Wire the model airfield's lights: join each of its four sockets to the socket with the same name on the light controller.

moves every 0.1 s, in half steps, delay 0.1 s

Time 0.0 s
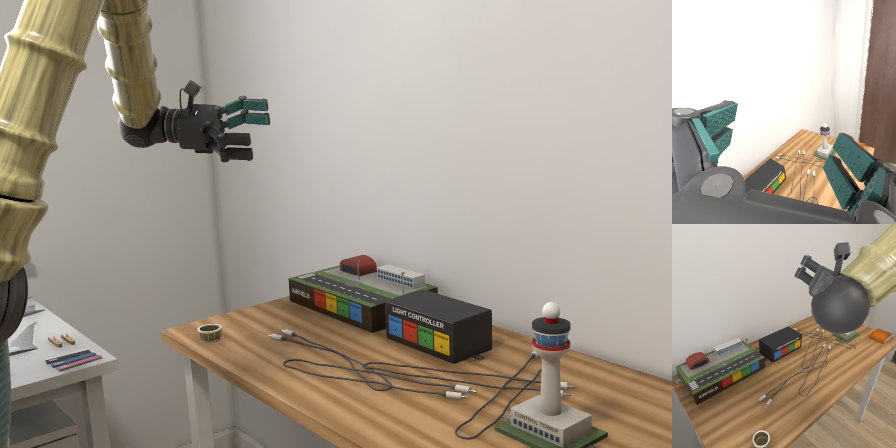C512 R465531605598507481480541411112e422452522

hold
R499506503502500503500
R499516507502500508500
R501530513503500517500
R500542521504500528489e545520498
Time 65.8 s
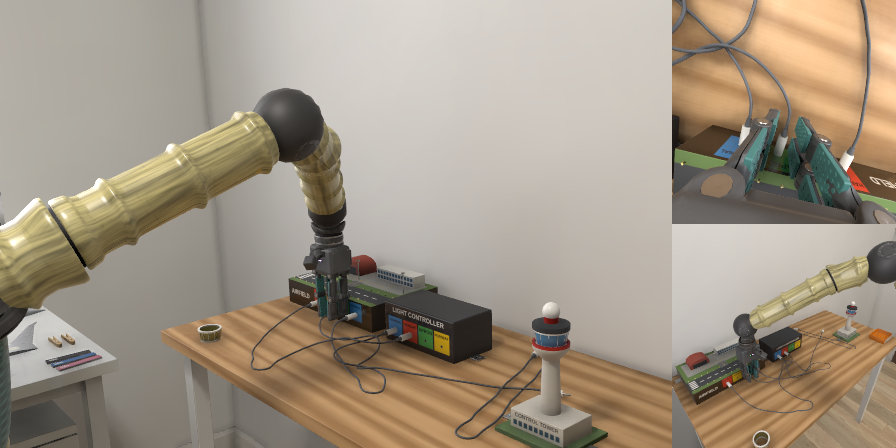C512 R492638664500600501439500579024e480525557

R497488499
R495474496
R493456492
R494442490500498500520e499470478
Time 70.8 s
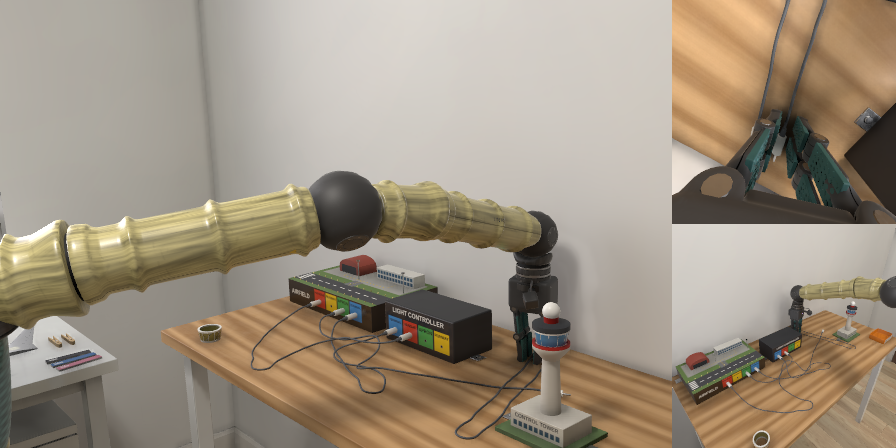C512 R588644602501600500417500556019e500555526

R498502501500500500481
hold
hold
hold
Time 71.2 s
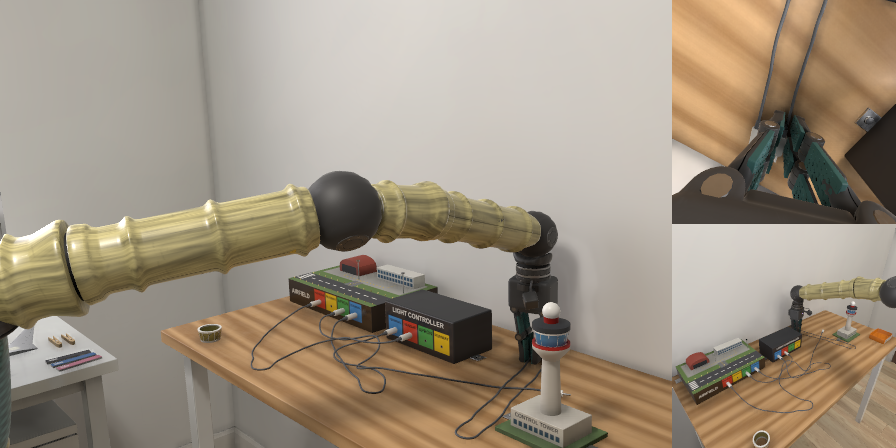C512 R588644602501600500417500556011e500555526

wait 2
R498494501
R498486501
R497468499
R496454500500502500500
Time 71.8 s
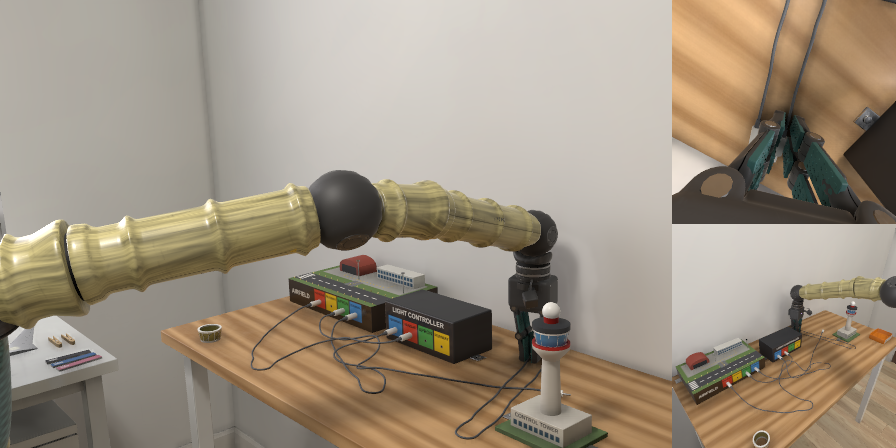C512 R588642603500600500417500556011e500553525

R489444504500504500500
R480438509500504500500
R466436513500506500500e496454477
R451436519500506500500e496452472
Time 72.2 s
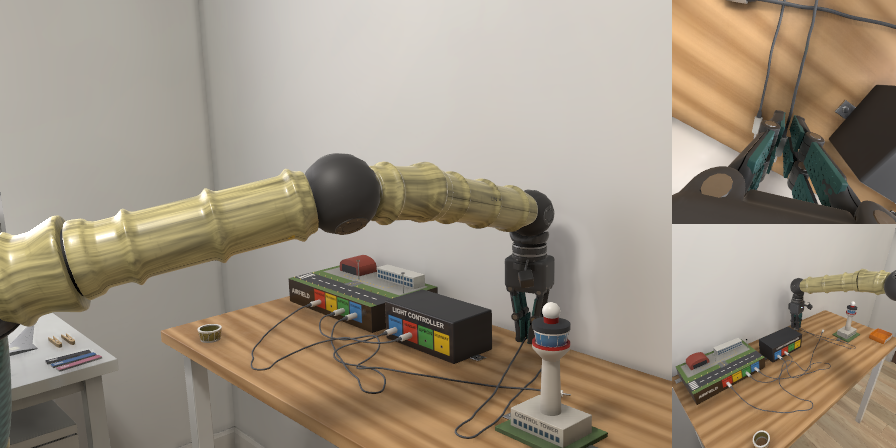C512 R585630604501600500419500558011e499544522

R436442525498506501500e492448477
R425450529498506501500e491450475
R413458533501506502500e490448478
R407464535501506502500e487450482
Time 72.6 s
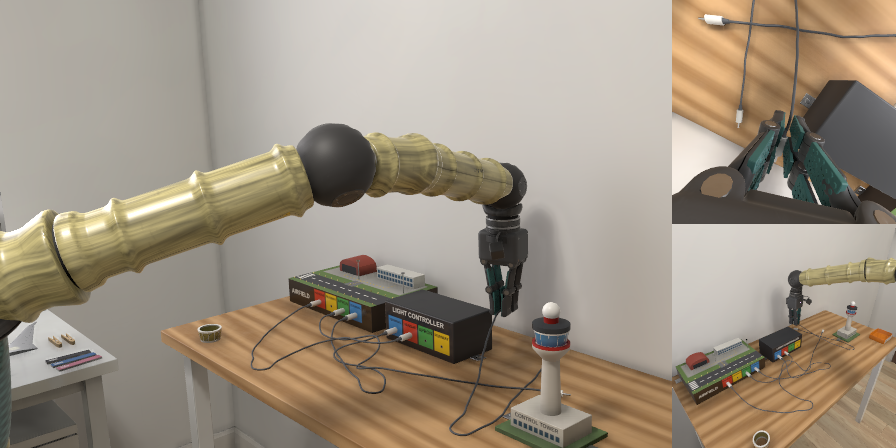C512 R569618610501600500422501563011e497532516

R400472539500506500500e488456486
R395478542498506501500e487460494
R391482544499506503500e485460502
R389486547501506502500e484464509
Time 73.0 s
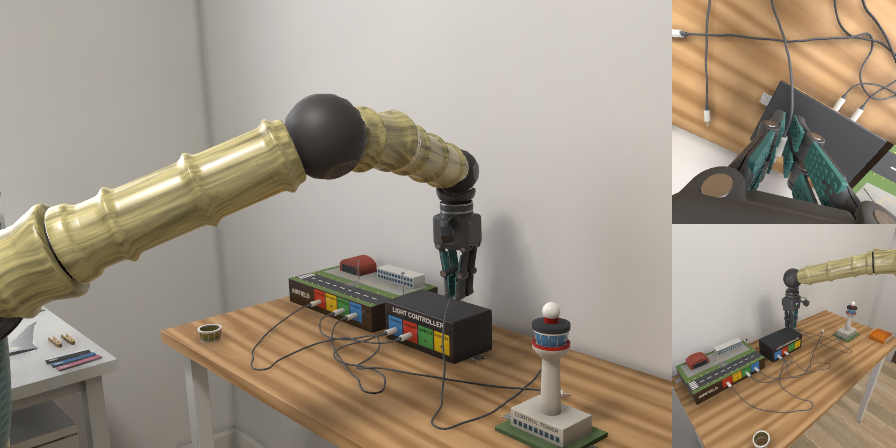C512 R550613617501600500425501566011e494523514

R388490550501506502500e482466517
R387490553501506502500e482468524
R389494556498508501500e480472534
R392496557498508501500e478474542
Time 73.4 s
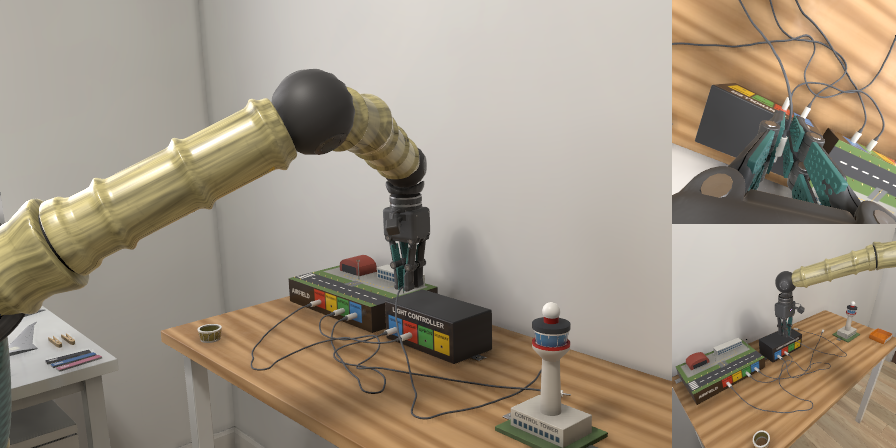C512 R526611628501600501428501569011e490516519

R394502560501506502500e478476550
R398506563501506502500e476482555
R402510567500506500500e475486561
R408514569500506500500e474492568
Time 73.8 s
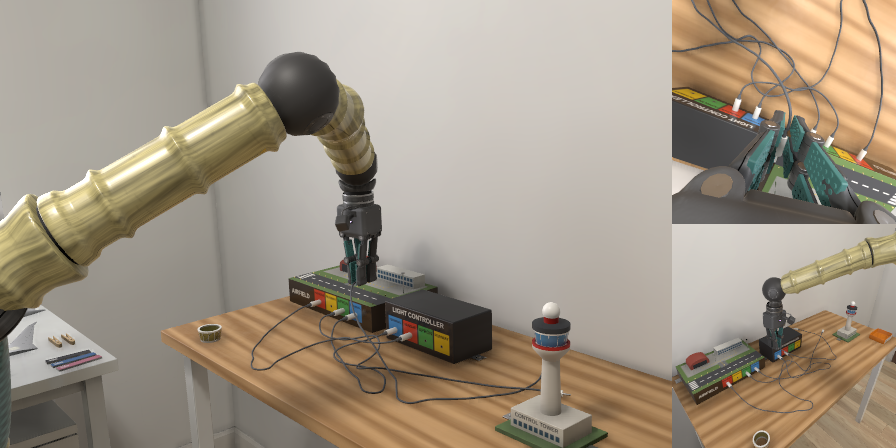C512 R501613643501600500432501573011e484511531

R415518569500506500500e472496569
R420522566501506502500e472502569
R428528564501506502500e474508568
R437536559500506500500e475512565
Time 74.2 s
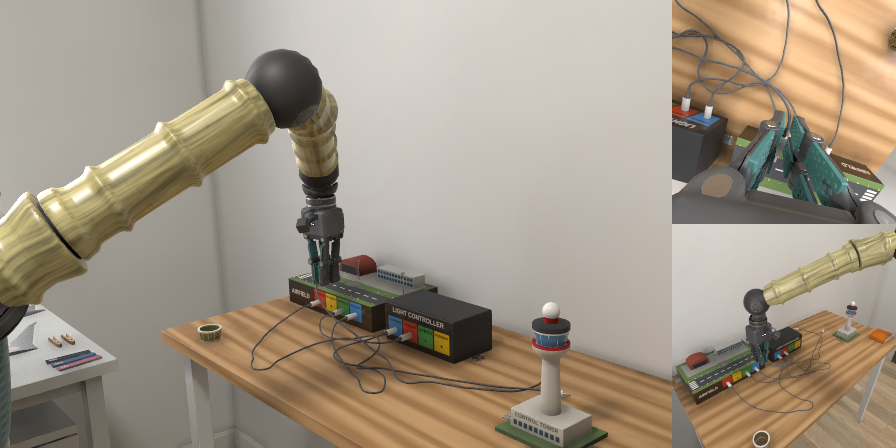C512 R486617656501600500435501576011e478511547

R451548551502506499500e480522562
R467556544502506499500e486528552
R489560529e495534540
R505560518500504500500e501536527
